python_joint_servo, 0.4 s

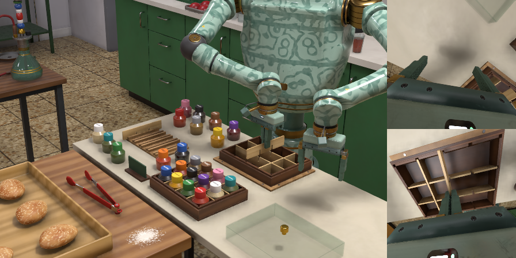R joints 72 5 -108 96 92 -88 -35, 320 32 82, -1 0 -100, -37 -93 0, 3. L joints 74 45 -94 87 102 -86 69, 484 276 119, 0 0 -100, 0 -100 0, 110. Torso joints 424. Base. Camera 1941 694 916, -79 -46 -41, -50 86 0
right.servo_j([1.259, 0.095, -1.882, 1.674, 1.604, -1.529, -0.619])
right.gripper.move(0.003)
left.servo_j([1.295, 0.792, -1.636, 1.513, 1.776, -1.493, 1.199])
left.gripper.move(0.110)
torso.move(0.424)
base.move(0.000, 0.000, 0.000)

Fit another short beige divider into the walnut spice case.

right.servo_j([1.226, 0.091, -1.892, 1.641, 1.569, -1.507, -0.643])
right.gripper.move(0.000)
